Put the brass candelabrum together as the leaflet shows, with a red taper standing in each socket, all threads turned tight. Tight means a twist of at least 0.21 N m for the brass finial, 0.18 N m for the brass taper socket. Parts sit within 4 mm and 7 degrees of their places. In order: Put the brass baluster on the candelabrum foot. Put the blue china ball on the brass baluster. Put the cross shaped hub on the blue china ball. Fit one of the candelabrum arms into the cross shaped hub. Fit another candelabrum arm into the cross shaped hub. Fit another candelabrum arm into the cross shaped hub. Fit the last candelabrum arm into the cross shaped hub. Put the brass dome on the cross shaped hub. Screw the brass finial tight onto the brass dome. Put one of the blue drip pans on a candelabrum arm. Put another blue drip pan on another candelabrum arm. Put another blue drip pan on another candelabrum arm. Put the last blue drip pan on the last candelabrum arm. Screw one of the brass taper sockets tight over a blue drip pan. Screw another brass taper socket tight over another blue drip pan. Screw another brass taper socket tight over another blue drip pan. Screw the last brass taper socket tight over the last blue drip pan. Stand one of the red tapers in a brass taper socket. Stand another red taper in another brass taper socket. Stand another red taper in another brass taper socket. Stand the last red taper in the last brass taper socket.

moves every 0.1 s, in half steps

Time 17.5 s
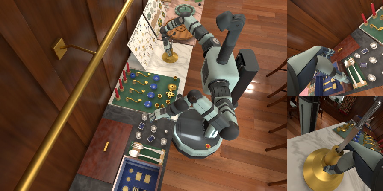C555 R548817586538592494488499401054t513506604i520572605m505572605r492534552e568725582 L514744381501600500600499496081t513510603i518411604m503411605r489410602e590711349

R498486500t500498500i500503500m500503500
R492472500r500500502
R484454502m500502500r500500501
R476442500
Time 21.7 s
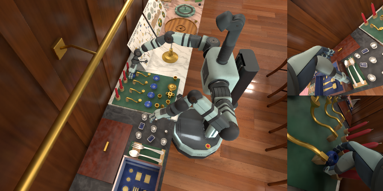C555 R465824525488599505459500409059t513504604i520575605m505575605r492534555e539740547 L514744381501600500600499496081t513510603i518411604m503411605r489410602e591711349

R502502498498500502500t500506500i500494500m500495500
Rt500506500m500495500
Rt500506500i500495500m500495500
Rt500505500i500495500m500495500
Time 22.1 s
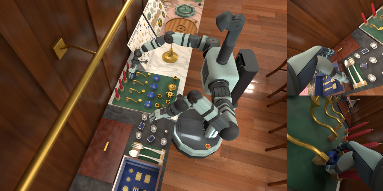C555 R465825525487599505459499409047t513510604i520569605m505570605r492534555e539740547 L514744381501600500600499496081t513510603i518411604m503411605r489410602e591711349

Rt500504500i500495500m500495500
Rt500499500i500495500m500495500
Ri500501500m500495500
Rt500506500i500498500m500498500
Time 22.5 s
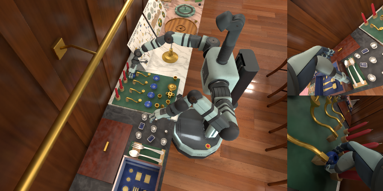C555 R464825525487599505459499409043t513510604i520566605m505564606r492534555e539740547 L514744381501600500600499496081t513510603i518411604m503411605r489410602e591711349

Rt501515499i499496500m500497499r500500498
Rt501520497i499492499m500494498
Rr500500497
R502500500t500513498
Rt500512498r500500498
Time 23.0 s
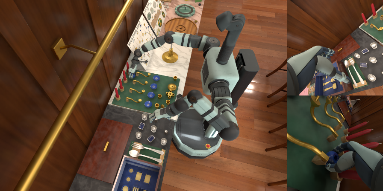C555 R465825525487599505459499409040t513513605i520565605m505565605r492534552e539740547 L514744381501600500600499496081t513510603i518411604m503411605r489410602e591711349

R502496500r500500498
R502482500r500500498
R504460500
R512422500r500500498
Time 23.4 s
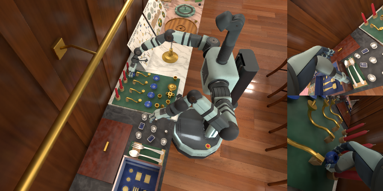C555 R465819525487599505459499409040t513513605i520565605m505565605r492534550e539736547 L513744381501600500600499496081t513510603i518411604m503411605r489410602e591711349

R522394500t501514498r500501498e520402516
R540390500t501516497i499492499m500492498
R554408498t501518497i499491499r500501498
R550448500500500498500m500491498
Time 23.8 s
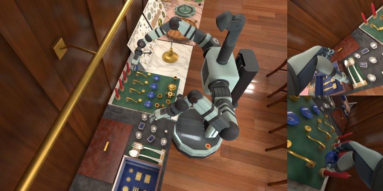C555 R473798525486599505459499409039t513513605i520565605m505565605r492535548e545713550 L514744381501600500600499496081t513510603i518411604m503411605r489410602e591711349

R538486500r500501499
R522502500
hold
hold
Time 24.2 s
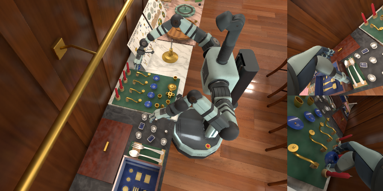C555 R477798525488599505458499409039t513513605i520565606m505565605r492536547e548708551 L513744381501600500600499496081t513510603i518411604m503411605r489410602e590711349

hold
hold
hold
B496502497
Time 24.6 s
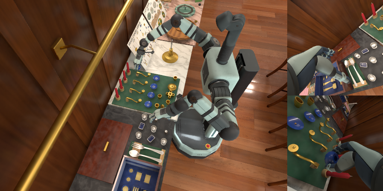C555 R477798525488599505458499409039t513513605i520565606m505565605r492536547e548708551 L514744381501600500600499496081t513510603i518411604m503411605r489410602e591711349

B486509488
B473518477
B463524468
R512488494 B460527466
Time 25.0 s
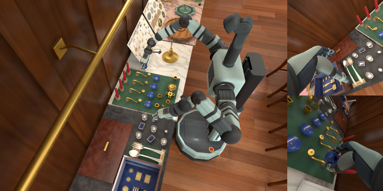C555 R494798527488599506452499413039t513513605i520565606m505565605r492536547e564708549 L520744381501600499599499488081t513510603i518411604m503411605r489410602e593712344

B463525469
B473518477
R490508504 B487508488
hold
